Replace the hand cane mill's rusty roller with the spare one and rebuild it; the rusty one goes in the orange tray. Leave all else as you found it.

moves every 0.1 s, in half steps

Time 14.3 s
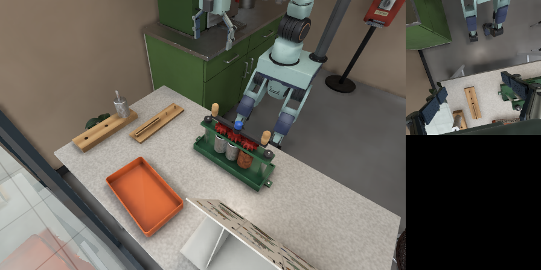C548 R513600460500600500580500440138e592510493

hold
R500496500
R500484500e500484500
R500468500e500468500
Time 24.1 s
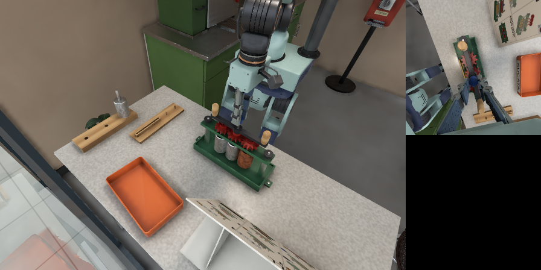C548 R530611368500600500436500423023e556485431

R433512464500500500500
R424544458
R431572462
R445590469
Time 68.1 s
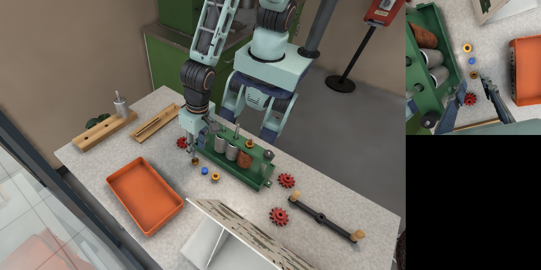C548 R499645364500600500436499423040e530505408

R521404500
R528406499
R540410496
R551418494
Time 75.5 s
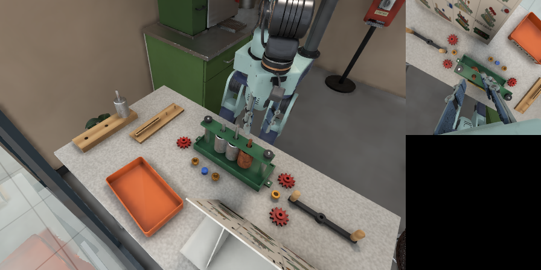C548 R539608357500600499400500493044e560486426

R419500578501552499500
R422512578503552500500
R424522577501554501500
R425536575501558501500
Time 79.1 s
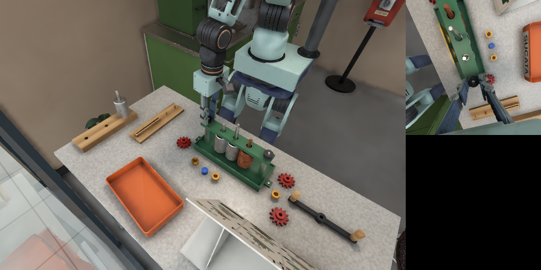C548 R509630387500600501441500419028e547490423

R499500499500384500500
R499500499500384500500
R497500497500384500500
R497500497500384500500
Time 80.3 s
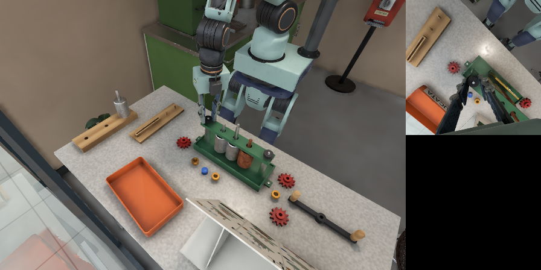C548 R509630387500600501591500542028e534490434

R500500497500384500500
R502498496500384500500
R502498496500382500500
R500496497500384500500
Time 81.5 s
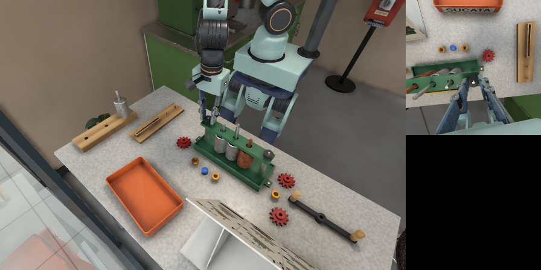C548 R509630387500600500414500551028e517496447

hold
R500494500500502500511
hold
R501496501
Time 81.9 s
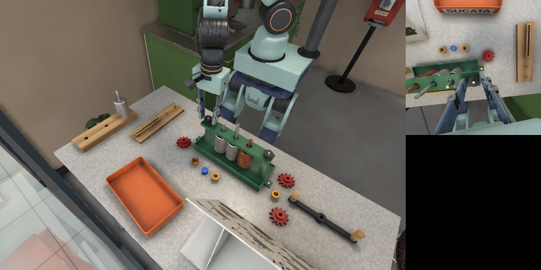C548 R509629387500600500414500552040e518496448

R501500501500500500500
R501502501500508500500
R500502500500548500500
R500500500500592500500
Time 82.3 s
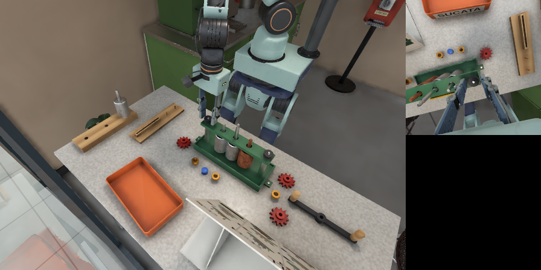C548 R509629387500600500423500564040e519495447

R500500500500612500500
R500500500500614500500
R500500500500616500500
R500500500499616501500
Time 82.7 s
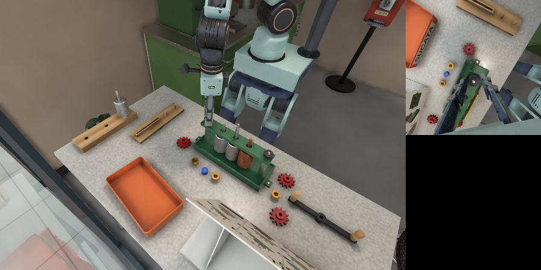C548 R509629387500600500510500600040e526492441

R500500500499616501500
R500500500499616499500
R500500500499616499500
R500500500500616500500
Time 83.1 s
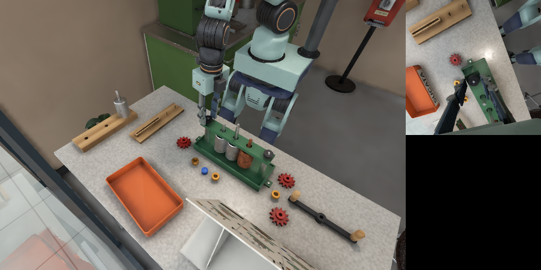C548 R509629387500600500576500565040e532490437

R501500499500614500500
R499500499500614500500
R499500501500616500500
R500500500500616500500
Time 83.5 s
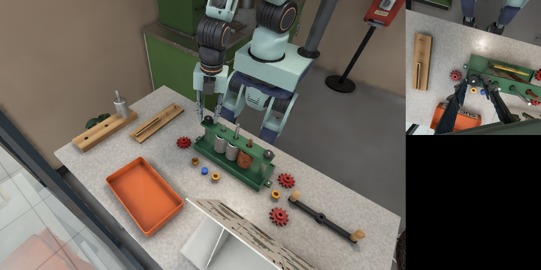C548 R509629387500600500598500483040e537489433

R503500500499616499500
R500500500499616499500
R500500500500616500500
R499500499500616500500
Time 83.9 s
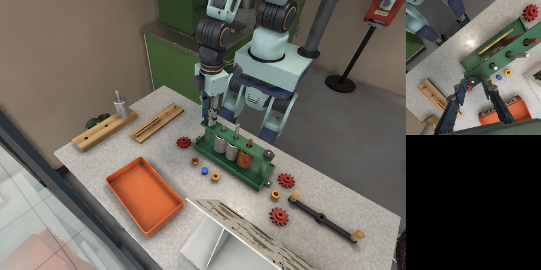C548 R509629387500600500540500408040e541489429

R500502500500614500500
R500502500500616500500
R500500500500616500500
R500500500500616500500
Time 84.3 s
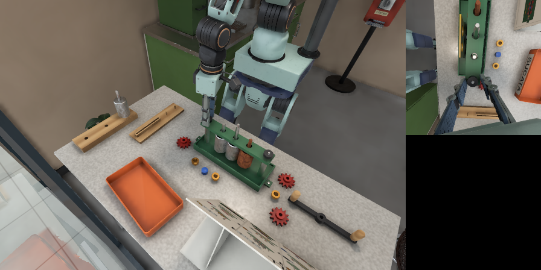C548 R509629387500600500455500411040e545489425

R501500501500614500500
R500502500500616500500
R500502500499616499500
R500502500499616499500
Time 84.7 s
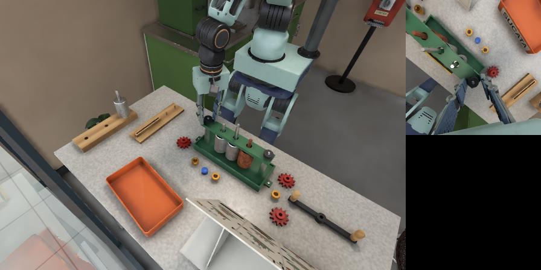C548 R509630387501600500403501477040e549490422

R501500501500616500500e518502487
R501500499500616500500
R500500500500614500500
R500502500500606500500e531510472
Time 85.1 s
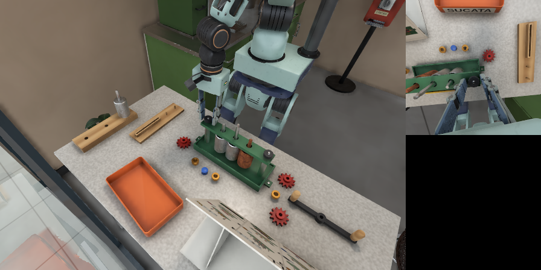C548 R509630387500600500420500560040e554491418

R500502500500568500500
hold
hold
hold
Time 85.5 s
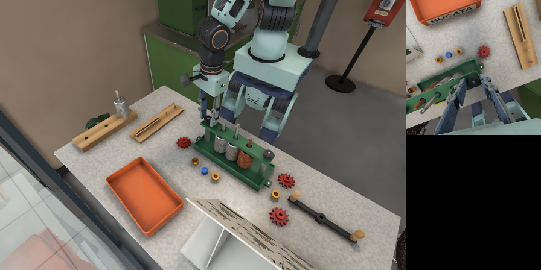C548 R509630387500600500433500574040e557492415

R500500500500500500482
hold
hold
hold
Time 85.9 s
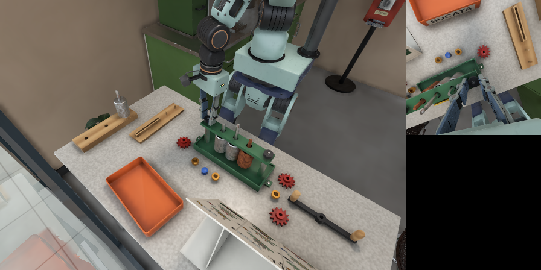C548 R509630387500600500433500575029e557492415

hold
hold
R503498497500490500492
R503498497500450500500
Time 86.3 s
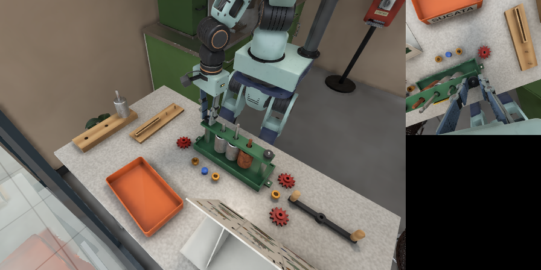C548 R509630387500600500428500570029e556491415

R503498497501408501500
R501498499501386501500
R501498499500382500500
R501498499500382500500
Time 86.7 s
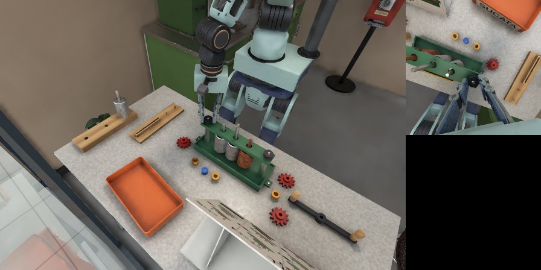C548 R509630387500600500400500494029e552490419

R501498499500384500500
R500498500500384500500
R499498499500384500500
R499498499500384500500
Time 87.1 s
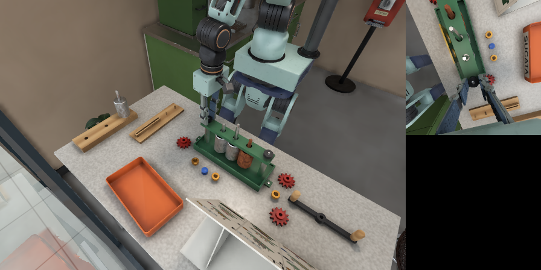C548 R509630387500600500442501419029e548490423

R499498499499384501500
R499498499499384501500
R497498497500384500500
R497498497500384500500
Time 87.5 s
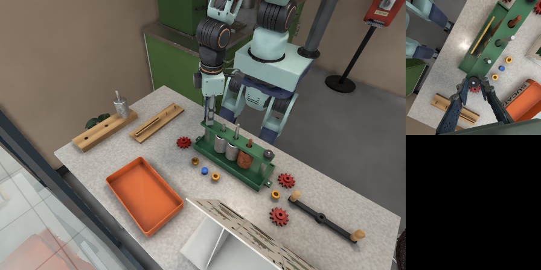C548 R509630387501600500525500403029e544489427

R497498497499384501500
R497498497499384501500
R499498496499386501500
R499498496499384501500
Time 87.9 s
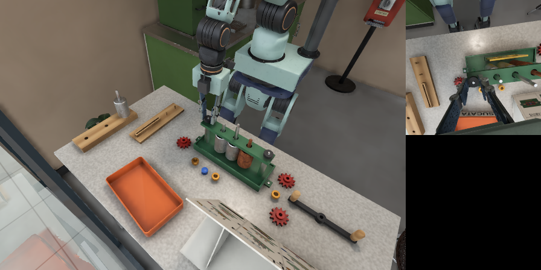C548 R509630387501600500585500447029e540489430

R499498496499384501500
R499498496499384501500
R499498496499384501500
R500498494499382501500
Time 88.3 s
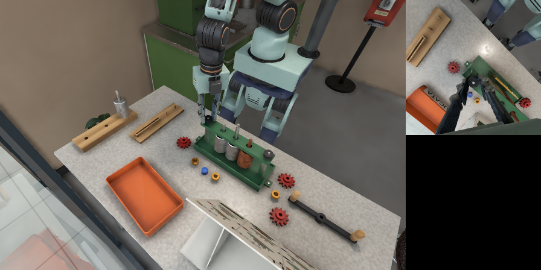C548 R509630387501600500595499531029e535490434

R500498494499384501500
R502498496499384501500
R502496496499384501500e473506524
R502496496500382500500
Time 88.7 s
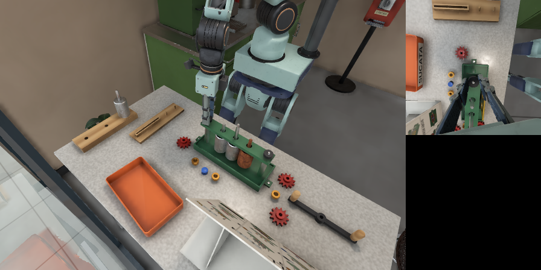C548 R509630387500600500537500593029e530491438

R500494497500382500500
R501494499500384500500
R501492499500384500500
R501492499500384500500
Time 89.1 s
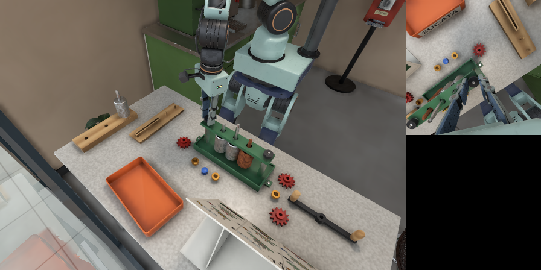C548 R509630387500600500451500587029e524493443

R501492499500392500500
R501492499500434500500
R500492500500476500500
hold
